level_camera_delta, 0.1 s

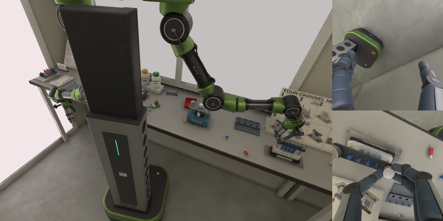R 653 690 645, -2 100 1, -100 -2 -2, 16, tips 0 -17 145, 12 16 146, -12 16 146. L -684 898 1030, 23 97 -8, -30 15 94, 126, tips 0 75 145, 12 -74 147, -12 -74 147. Base. Camera 1663, 2 63 78, 100 -4 0

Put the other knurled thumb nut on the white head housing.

R500499500499494498499t500499500i500501500m500501500 L500500500
